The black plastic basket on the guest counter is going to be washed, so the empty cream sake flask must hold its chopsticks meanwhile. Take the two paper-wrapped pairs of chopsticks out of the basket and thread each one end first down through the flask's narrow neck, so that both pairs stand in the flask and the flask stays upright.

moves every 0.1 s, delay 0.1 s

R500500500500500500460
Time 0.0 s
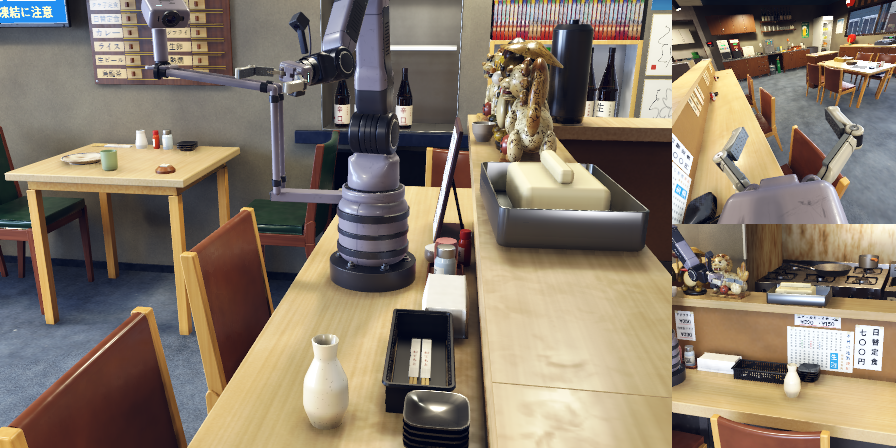C517 R470522518441507420420482557092

R502502499502499501460
R505506499505497504460
R511513497509493508460
R517519495514488512460
R521524494519485516460
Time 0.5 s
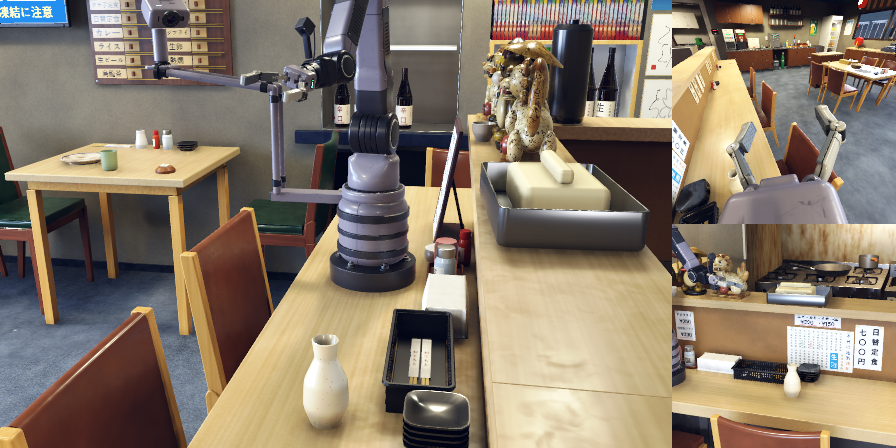C517 R475527517448512415417466545065

R523528494520484518460
R525530494520483519463
R524529494520483519500
R524530495520482520500
R524530496518481520500
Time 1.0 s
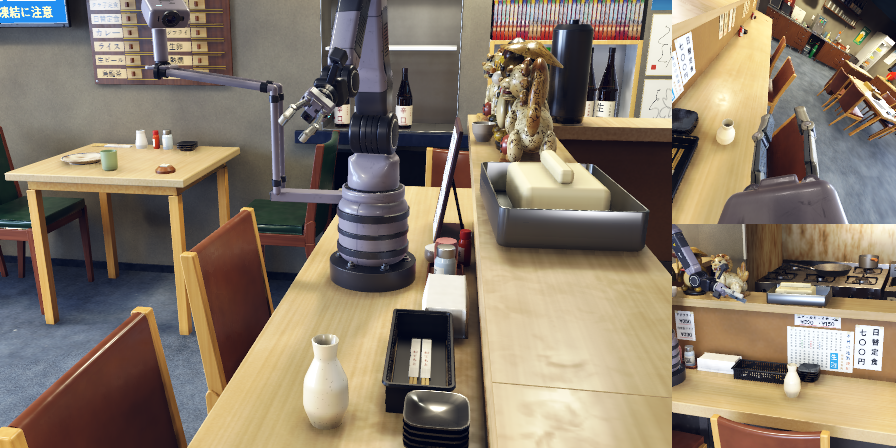C517 R487543514468531411429430501020

R524530496517481520500
R524531496517481520500
R523531498516480520500
R523531499515479521500
R523531499514479520500
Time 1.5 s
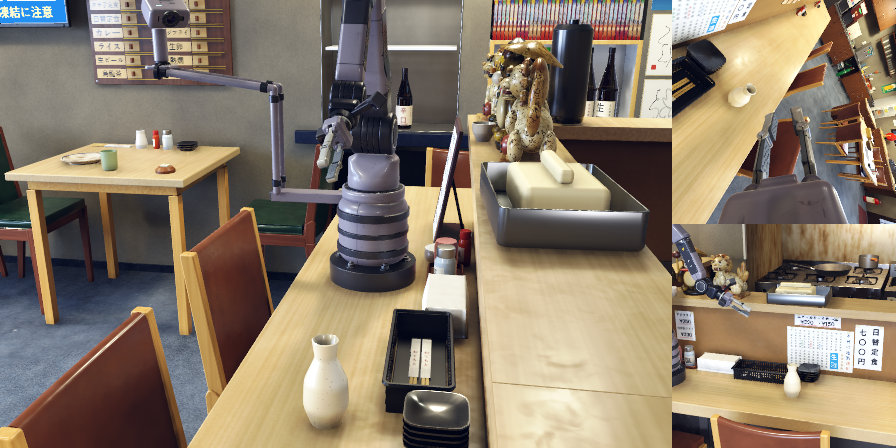C517 R500559512485550415466416457019

R524532500514479520500
R523532501513478520500
R523532502512477519500
R523533503512476519500
R523534504512476519500
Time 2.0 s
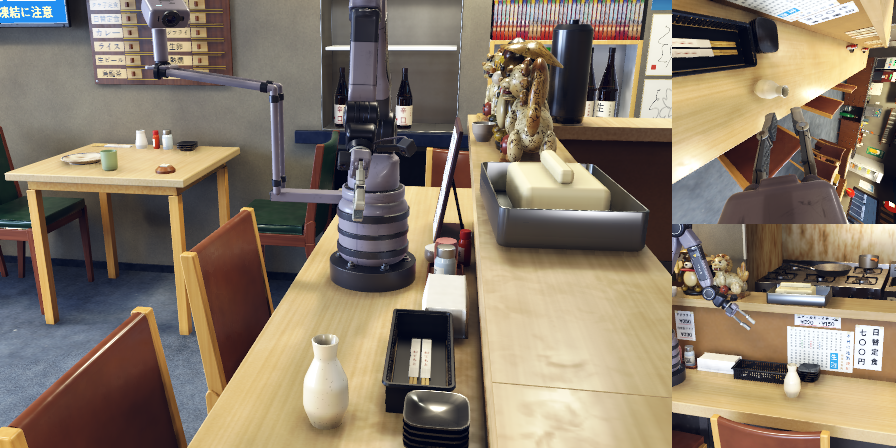C517 R512576513498567425518427434019

R523534504512475519500
R522533504511475519500
R520533505510476518500
R520534506511475518500
R520534505511475518500
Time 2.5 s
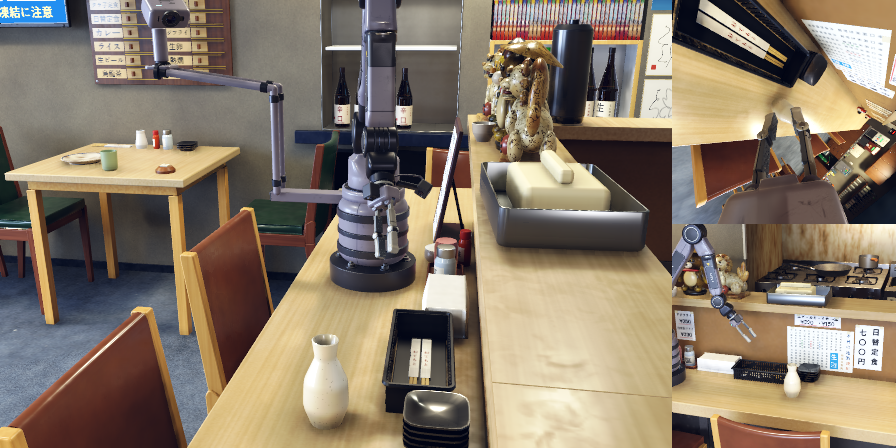C517 R523594515503581441568455442019

R520534505511474518500
R520535506511474517500
R521537507511475516500
R521538506510477514500
R519536505508482510500
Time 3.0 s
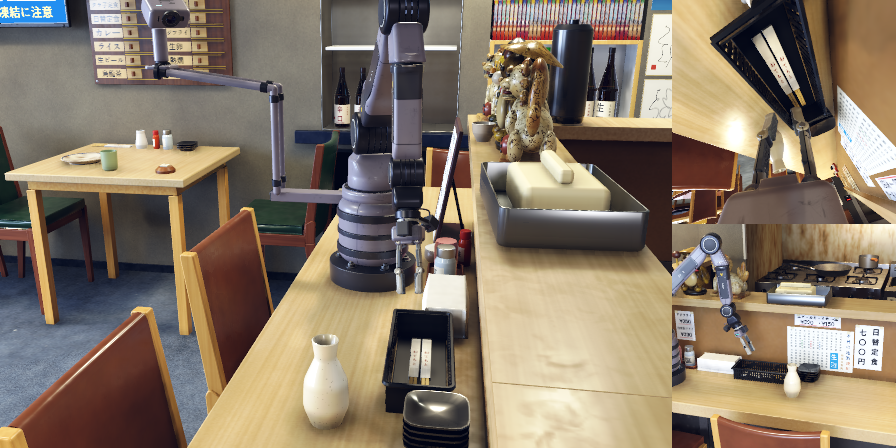C517 R534613518500592460596489475019

R514529503505489506500
R508519502502495503500
R504509500
hold
hold
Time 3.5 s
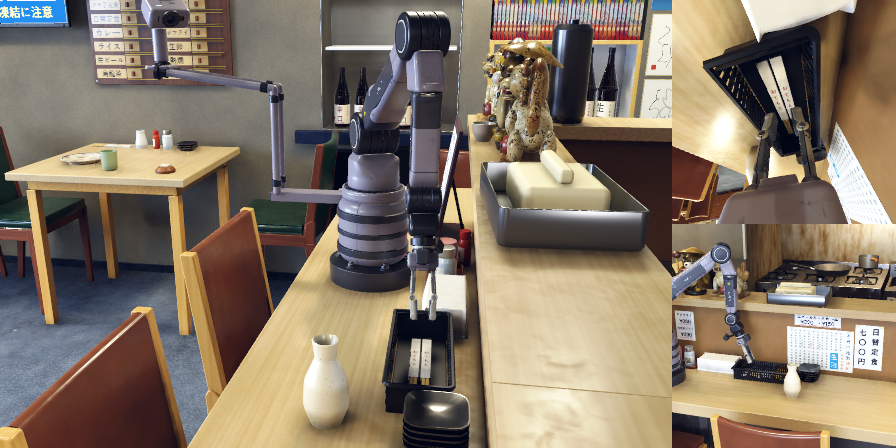C517 R539622519498593464599496485019

hold
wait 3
R501506500
R503514499
R504523498
R503528499
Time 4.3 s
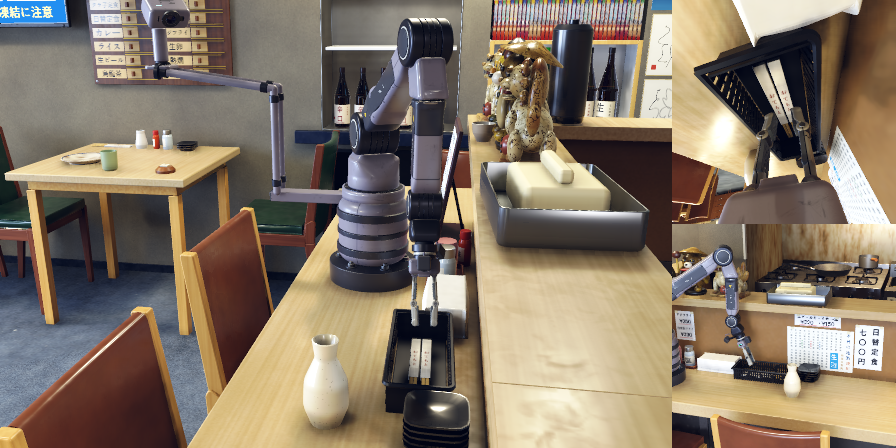C517 R540628518498593464599496485019

R502526499
R501519500
R501512500
R500507500
hold
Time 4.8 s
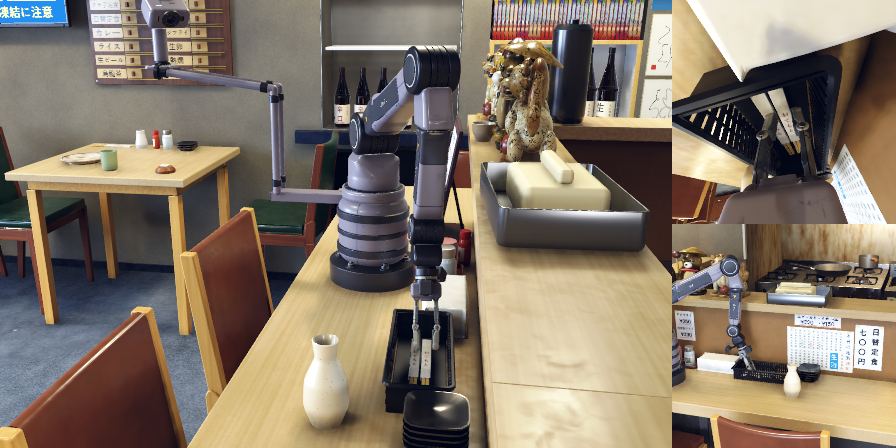C517 R540637518498593464599496485019

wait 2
R500501500
R498500500
R495500501
R492501501
R491501501
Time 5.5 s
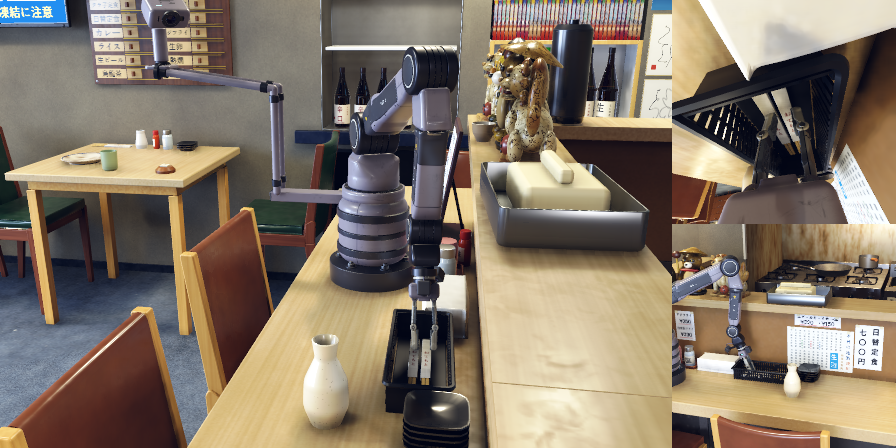C517 R539637518498593464599496484019

R493500501
hold
R499501500
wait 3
R499500500
R497500501
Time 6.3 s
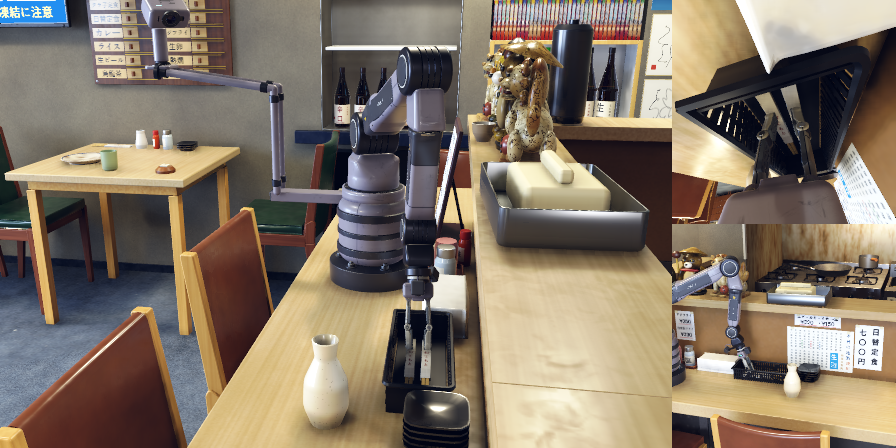C517 R537637519498593464599496485019

R496501501
R498501500
hold
hold
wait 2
R501498500
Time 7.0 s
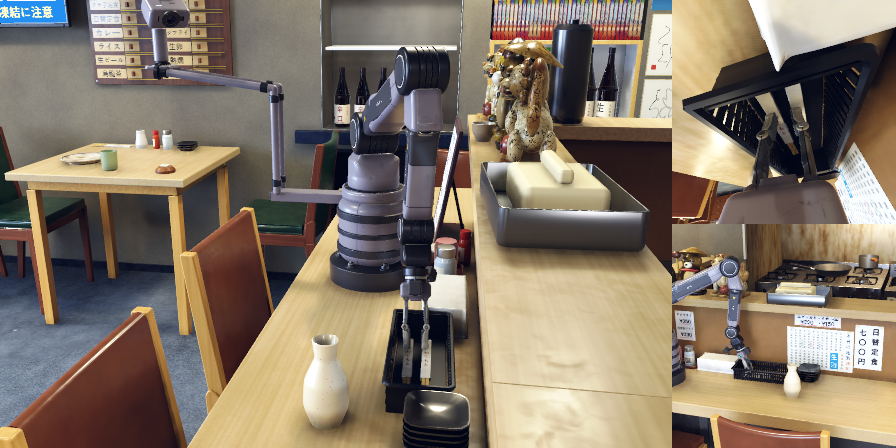C517 R536637519498593464599496484019

R502496500
R507497499
R512499499
R511501499
R507501499
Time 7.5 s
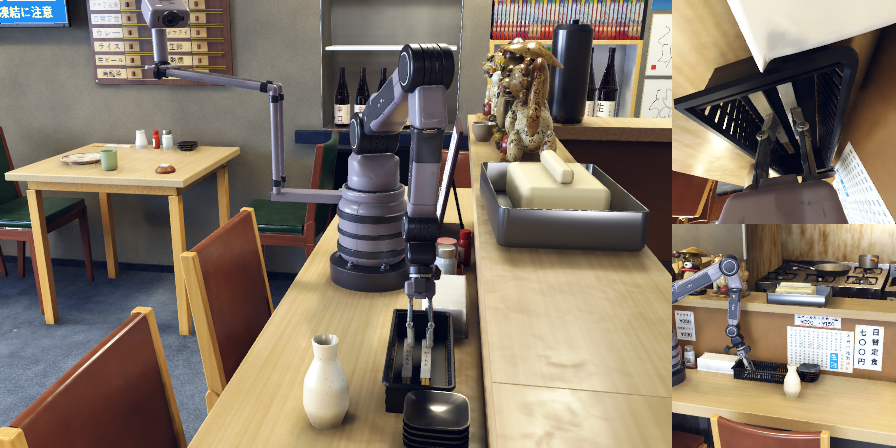C517 R539636518498593464599496485019

R503503499
R501504499
R500505500
R500504500
hold
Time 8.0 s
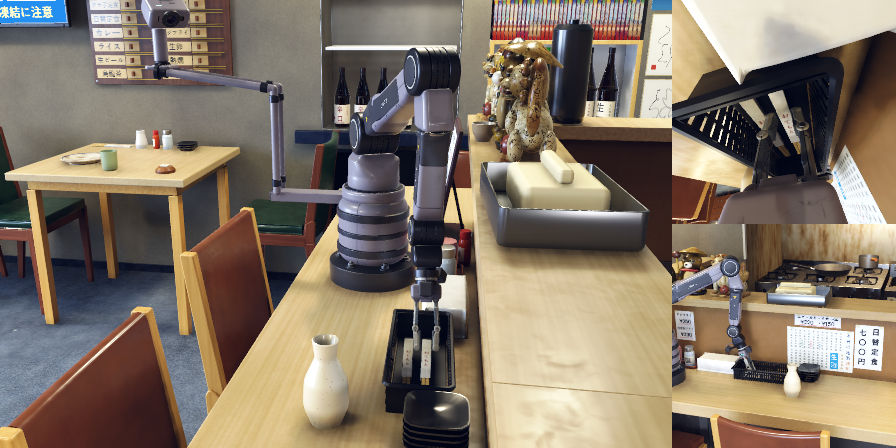C517 R540638518498593464599496485019

R500501500
hold
hold
R500500500500500500481
hold
hold
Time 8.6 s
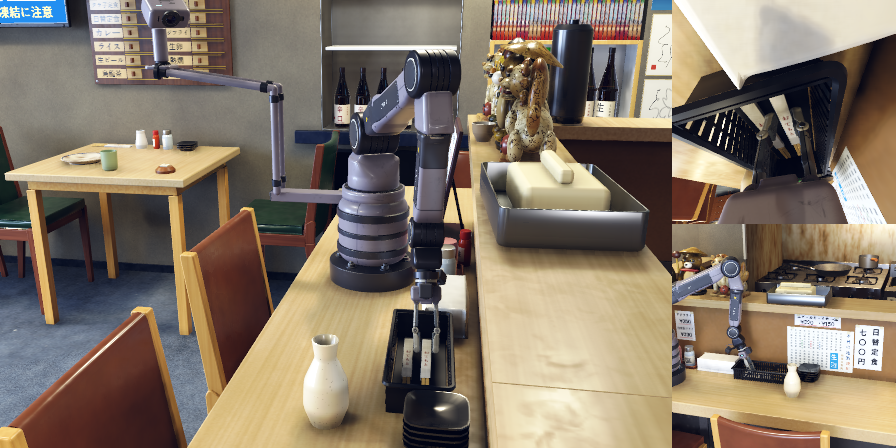C517 R540638518498593464599496485017

hold
hold
hold
hold
hold
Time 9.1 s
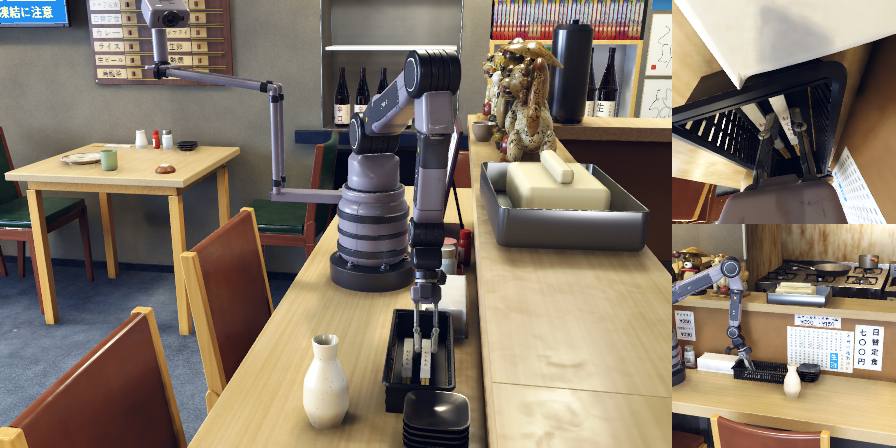C517 R540638518498593464599496485015

R499491500
R498480500500501499500
R496464500497505497500
R493451499494511495500
R490448498491519491500
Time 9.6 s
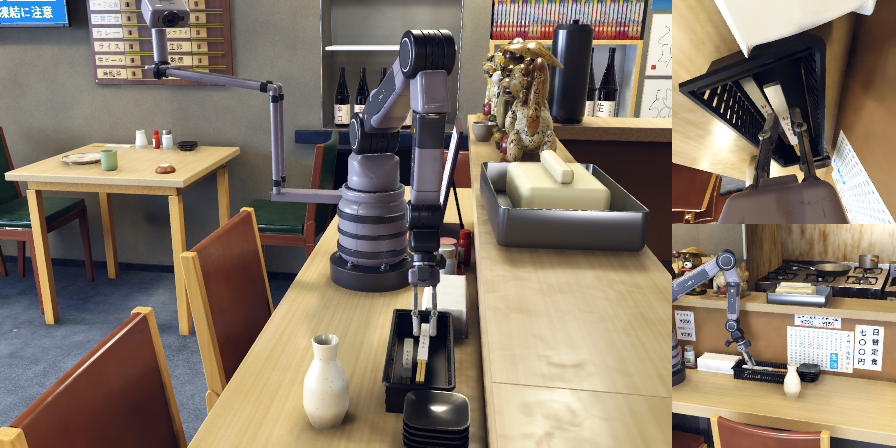C517 R539624518499592460597491477015

R487452498488524488500
R486458497487527486500
R486464495487527485500
R486469492488527484500
R485473489488526483500
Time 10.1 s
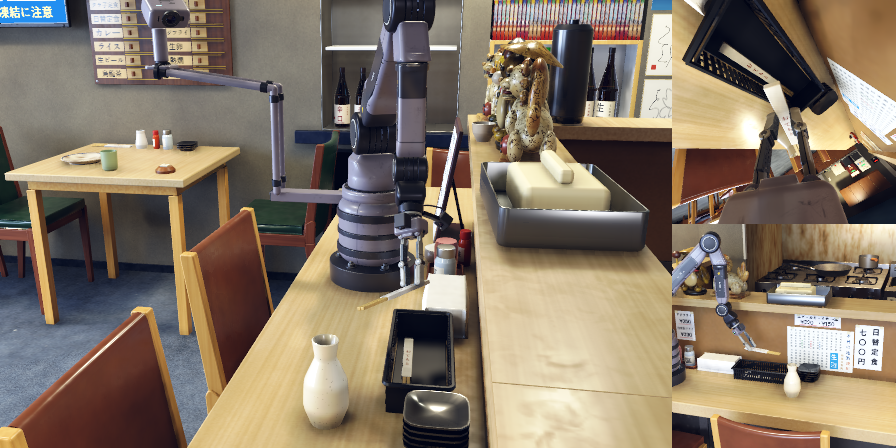C517 R531603516497581441571460442015

R484476485489526482500
R483479483489527482500
R482482479490527482500
R482484478490526482500
R482484477490526481500
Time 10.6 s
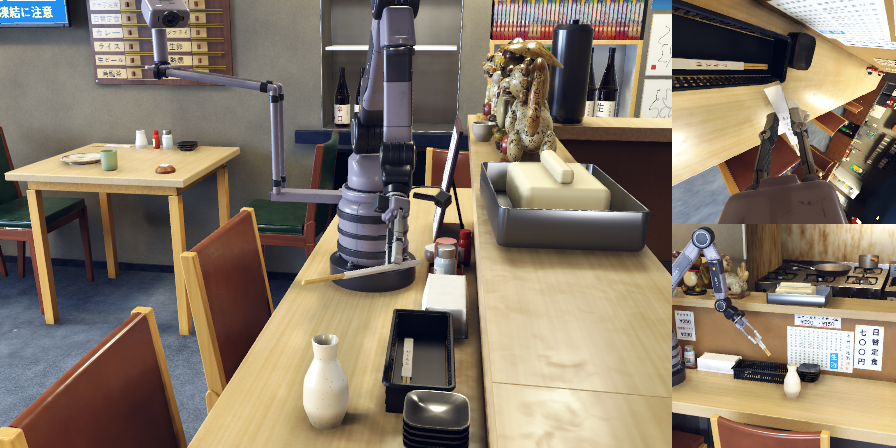C517 R522592506490570429520431430015

R482485477490526481500
R482485478490525481500
R483485480489525481500
R484484481488525480500
R485484482488524480500
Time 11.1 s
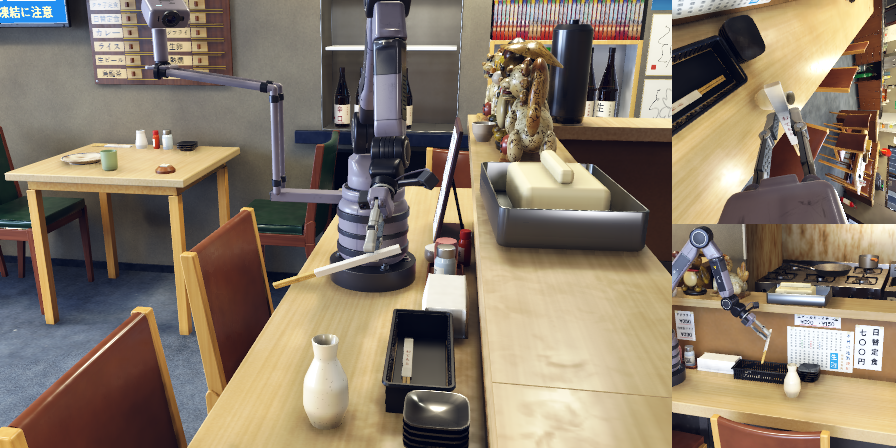C517 R513584495478560423463422449015

R484484483488524480500
R484484483487524480500
R485484483486524480500
R485484483486523480500
R484484483486523480500
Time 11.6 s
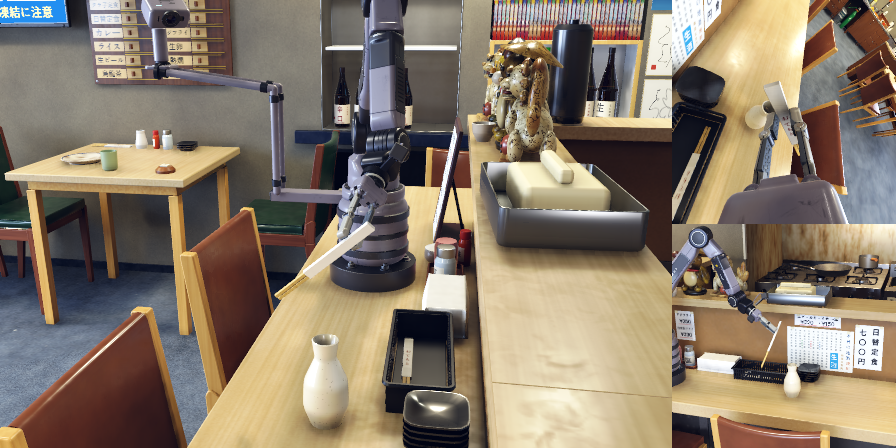C517 R504575486464552422423436493015

R484484483486523481500
R484485483485523481500
R484485483484522481500
R484485484484522480500
R484486484485521481500
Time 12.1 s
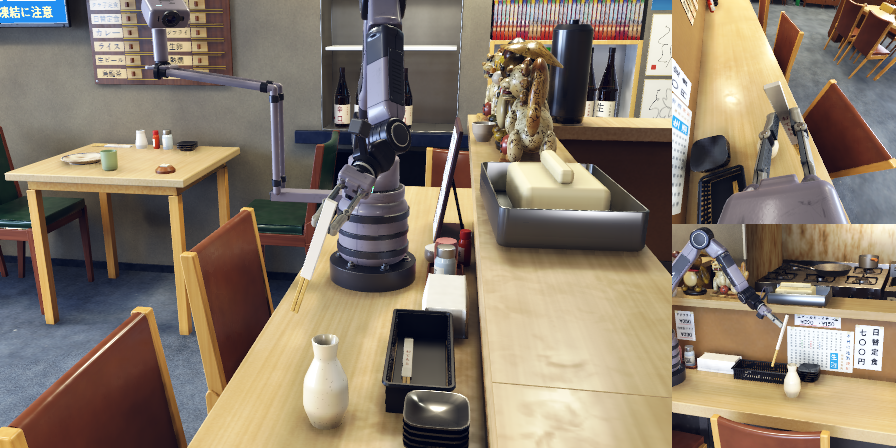C517 R495567477450546427414472542015

R486488486487518484500
R489490489489515488500
R493493494492510492500
R496496496495506495500
hold
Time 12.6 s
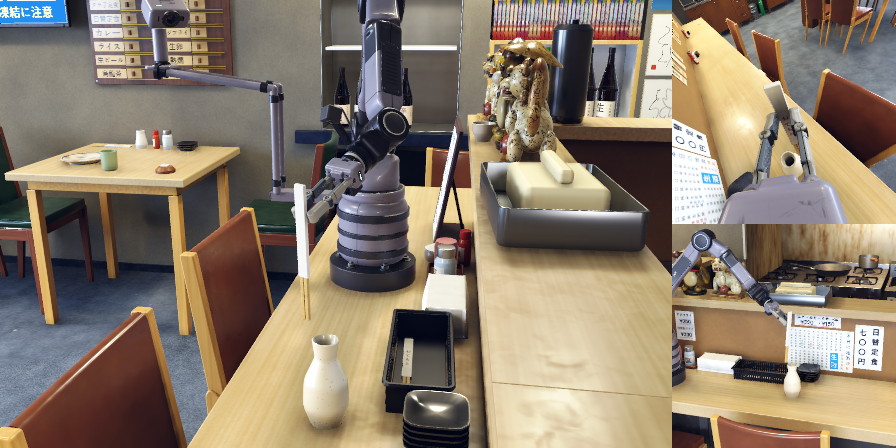C517 R490562472442544432423498564015

hold
hold
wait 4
R505500496
R510501491
R513506489
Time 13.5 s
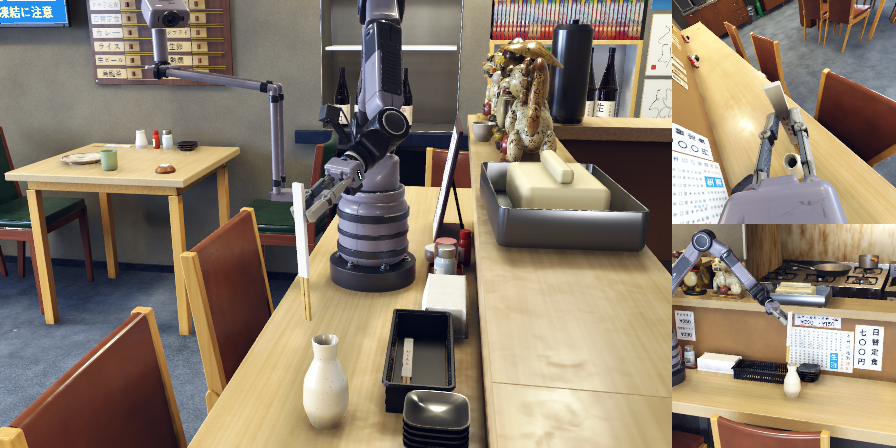C517 R491562471441544432424499565015

R512510489500500499500
R509513493
R504515498
R501516501
R501516501
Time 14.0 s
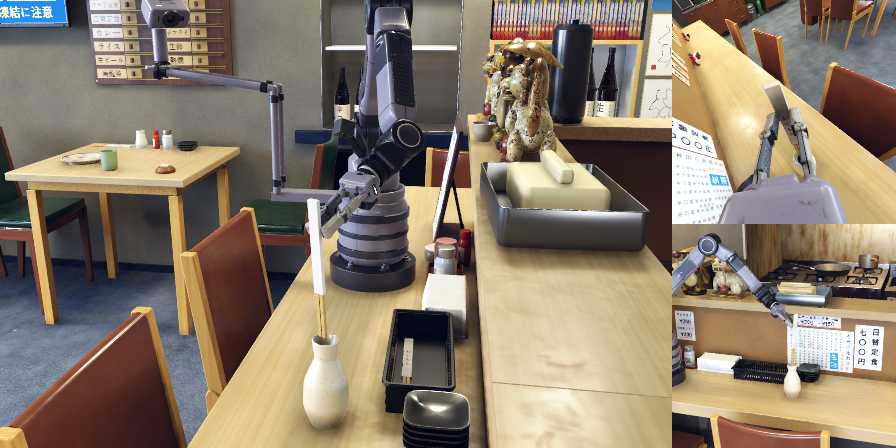C517 R496568467442544432424499565015

R501516501
R501516501
R501521502
R501525502
R501530502
